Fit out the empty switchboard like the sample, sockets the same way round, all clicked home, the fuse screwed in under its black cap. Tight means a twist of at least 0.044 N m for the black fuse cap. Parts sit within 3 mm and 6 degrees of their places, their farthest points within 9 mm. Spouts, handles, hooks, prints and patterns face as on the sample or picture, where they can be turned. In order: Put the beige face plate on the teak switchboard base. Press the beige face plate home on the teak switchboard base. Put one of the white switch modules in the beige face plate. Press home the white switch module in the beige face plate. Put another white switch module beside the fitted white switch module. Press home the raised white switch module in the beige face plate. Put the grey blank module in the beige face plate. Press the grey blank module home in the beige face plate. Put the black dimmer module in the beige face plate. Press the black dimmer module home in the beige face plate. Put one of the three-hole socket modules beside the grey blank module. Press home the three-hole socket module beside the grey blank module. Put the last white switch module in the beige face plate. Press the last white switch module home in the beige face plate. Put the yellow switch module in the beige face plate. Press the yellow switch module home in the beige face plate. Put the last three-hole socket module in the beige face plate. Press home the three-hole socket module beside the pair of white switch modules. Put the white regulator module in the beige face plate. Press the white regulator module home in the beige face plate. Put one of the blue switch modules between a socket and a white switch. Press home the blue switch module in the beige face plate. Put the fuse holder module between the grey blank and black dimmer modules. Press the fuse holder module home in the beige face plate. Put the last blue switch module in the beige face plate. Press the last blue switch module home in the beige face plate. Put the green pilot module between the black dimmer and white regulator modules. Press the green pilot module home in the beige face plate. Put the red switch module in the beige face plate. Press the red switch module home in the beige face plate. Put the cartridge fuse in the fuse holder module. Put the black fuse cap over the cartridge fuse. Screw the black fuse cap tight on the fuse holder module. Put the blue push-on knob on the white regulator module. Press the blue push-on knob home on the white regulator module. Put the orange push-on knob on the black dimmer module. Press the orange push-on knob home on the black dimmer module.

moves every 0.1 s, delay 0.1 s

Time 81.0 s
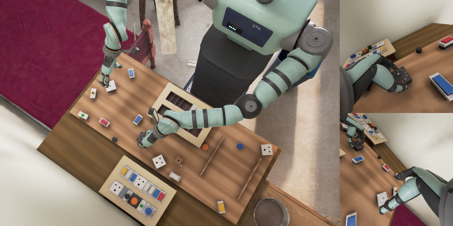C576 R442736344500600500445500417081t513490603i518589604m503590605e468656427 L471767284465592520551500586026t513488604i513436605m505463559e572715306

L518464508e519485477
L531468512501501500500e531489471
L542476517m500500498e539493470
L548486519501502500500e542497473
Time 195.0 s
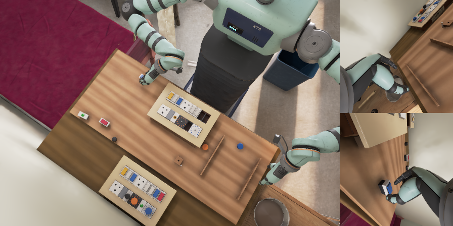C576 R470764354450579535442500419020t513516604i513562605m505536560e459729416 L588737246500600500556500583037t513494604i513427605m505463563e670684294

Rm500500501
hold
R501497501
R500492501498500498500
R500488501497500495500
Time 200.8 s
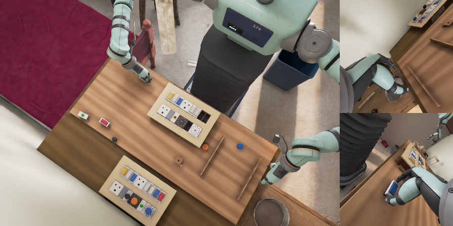C576 R470768355500600500581500442027t513512604i513567606m505536562e458723438 L588737246500600500556500583037t513494604i513427605m505463563e670684294

Rt501507499i501494499m500500499
Rt501511498i501489498m500500497
R501497501t501512498i501488498
R501492501t501513498i501487498m500500497
R501485500m500500497
R503474499500504500500
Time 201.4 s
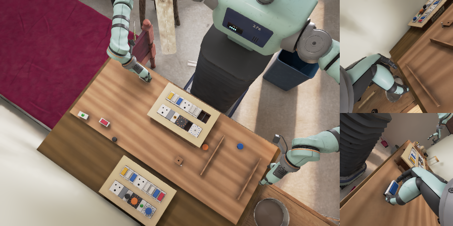C576 R470767355500600500581500442025t513513604i513566605m505536559e458722438 L588737246500600500556500583037t513494604i513427605m505463563e670684294

R505465498500509500500m500500497
R509465495500514499500
R514473491500518499500
R519484488500519500500t500513498m500500498
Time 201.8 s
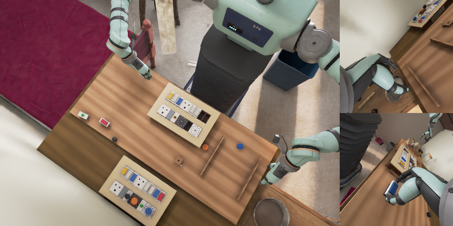C576 R472754353500600500573500432025t513513604i513566605m505537555e456714439 L588737246500600500556500583037t513494604i513427605m505463563e670684294

R523493485500519500500
R527498481500519500500e498508485
R532499477499519500500m500501499
R537499474499519499500
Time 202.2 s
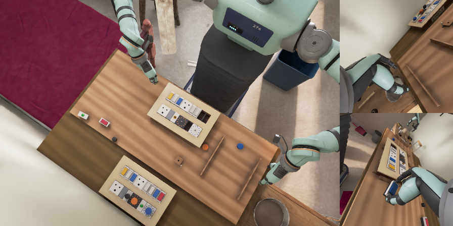C576 R482750346500600501550501413025t512513604i513566605m505537554e455713436 L588737246500600500556500583037t513494604i513427605m505463563e670684294

R541498472499519499500
R543498471500519500500
R544498470500519500500e509517442
R544498470499519500500e515516438
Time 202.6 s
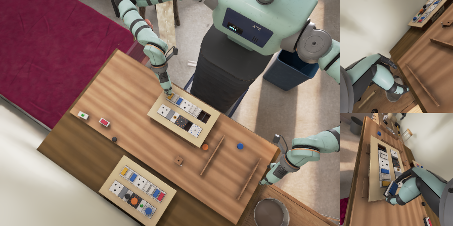C576 R499750333500600501523501403026t512513604i513566605m505538553e455718418 L588737246500600500556500583037t513494604i513427605m505463563e670684294

R543498470499520500500e519510438
R540498472499520500500e523504440
R537498475500519499500e526500445
R532499479500519499500e527498453
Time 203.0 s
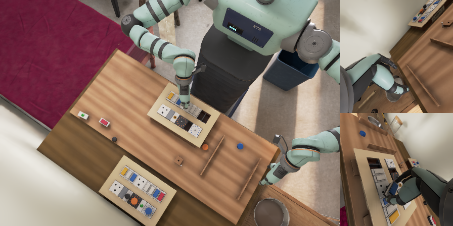C576 R517750320499600500494500400026t512513604i513566605m505538553e463722390 L588737246500600500556500583037t513494604i513427605m505463563e670684294

R527498482499519500500
R522499486499519500500
R518500489499519500500
R513502492499518500500
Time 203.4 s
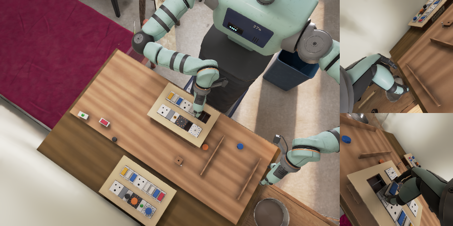C576 R530751311500600500466500406026t512513604i513566605m505538553e475720371 L588737246500600500556500583037t513494604i513427605m505463563e670684294

R509505496500515499500t502513498
R504505499500510499500
R501504501
hold
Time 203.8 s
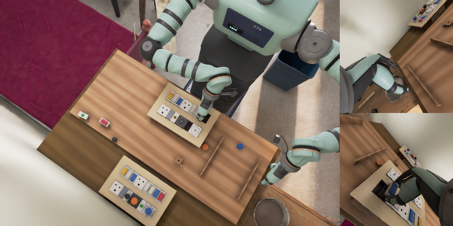C576 R534753308500600500446500416026t513513604i513566605m505538553e482718364 L588737246499600500556500583037t513494604i513427605m505463563e670684294

hold
hold
R500498501
hold
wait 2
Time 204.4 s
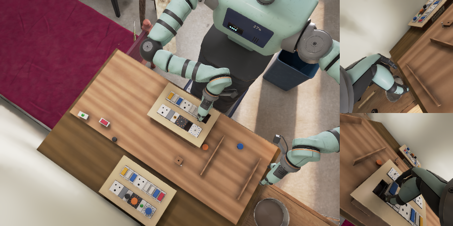C576 R534753308500600500445500416026t513513604i513566605m505538553e482718364 L588737246499600500556500583037t513494604i513427605m505463563e670684294

R499498502
hold
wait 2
R500499503500501500500
R500500504
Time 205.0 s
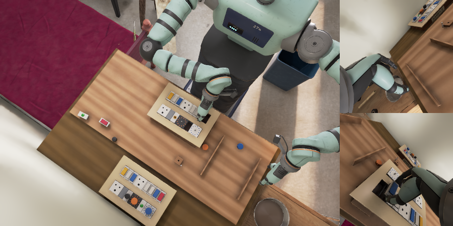C576 R534753308500600500445500416026t513513604i513566605m505538553e482718364 L588737246499600500556500583037t513494604i513427605m505463563e670684294

R500501503
R500503502
R500504502
R499505501
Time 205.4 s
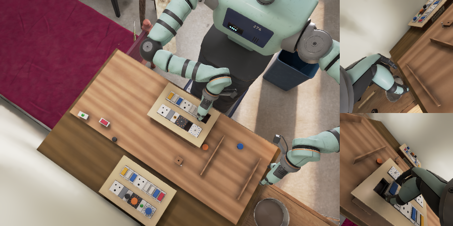C576 R534755308500600500445500417026t513513604i513566605m505538553e482719364 L588737246499600500556500583037t513494604i513427605m505463563e670684294

R499504501
R500502502
hold
hold
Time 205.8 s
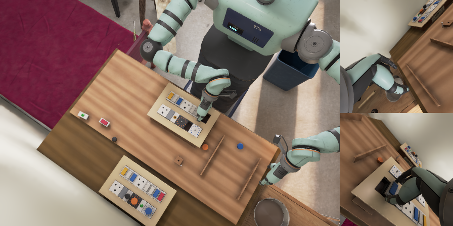C576 R534757308500600500445500417026t513513604i513566605m505538553e482720365 L588737246499600500556500583037t513494604i513427605m505463563e670684294

R500499501
hold
R500499502
R500502502
